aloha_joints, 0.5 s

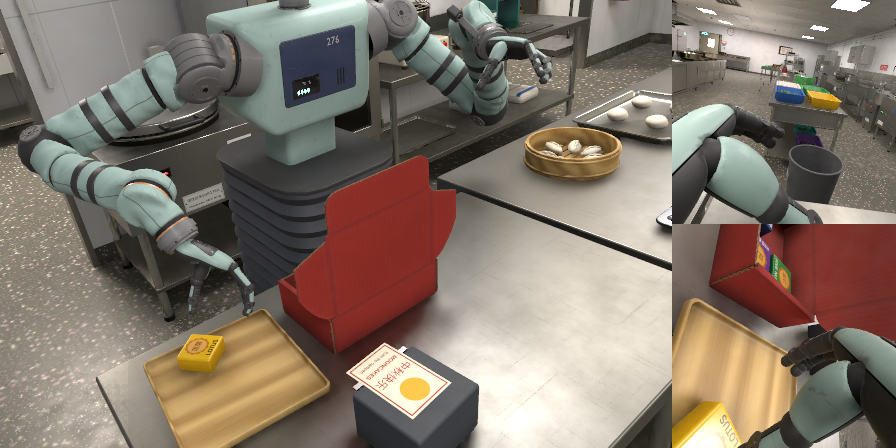R joints -31 67 17 128 79 -51 -22, 328 -414 89, 27 -28 -92, 67 74 -3, 76, tips 13 -5 105, 18 84 105, 3 84 105. L joints 36 33 -11 140 53 -94 117, 471 106 342, 43 -76 -49, -90 -36 -22, 81, tips 13 10 103, 18 -89 104, 3 -89 105. Torso joints 266. Base. Camera 988 -640 591, -71 50 -49, 62 78 -10
[0.620, 0.584, -0.195, 2.435, 0.926, -1.638, 2.049, 1.00, 0.013, 0.010, 0.103, 0.018, -0.089, 0.104, 0.003, -0.089, 0.105, -0.540, 1.163, 0.303, 2.241, 1.376, -0.896, -0.390, 0.94, 0.013, -0.005, 0.105, 0.018, 0.084, 0.105, 0.003, 0.084, 0.105, 0.266, 0.000, 0.000, 0.000]

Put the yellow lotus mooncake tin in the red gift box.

[0.621, 0.584, -0.195, 2.435, 0.926, -1.639, 2.049, 1.00, 0.013, 0.010, 0.103, 0.018, -0.089, 0.104, 0.003, -0.089, 0.105, -0.576, 1.111, 0.314, 2.167, 1.281, -0.895, -0.342, 0.94, 0.013, -0.006, 0.105, 0.017, 0.083, 0.105, 0.003, 0.083, 0.105, 0.266, 0.000, 0.000, 0.000]
